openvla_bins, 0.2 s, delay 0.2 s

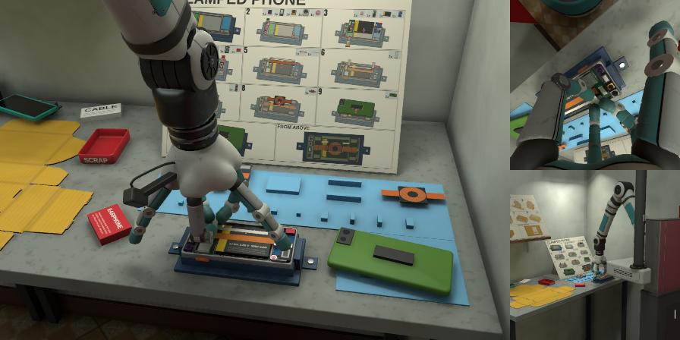R -58 80 664, 10 80 59, 16 -60 78, 13, tips 0 -15 132, 104 -34 136, 9 11 133, -9 12 132, -103 -33 137. Base. Camera 485, -4 -82 -57

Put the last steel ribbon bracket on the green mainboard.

128 129 128 128 128 128 18 128 128 128 128 128 128 128 128 128 128 128 128 128 128 128 128 128 128
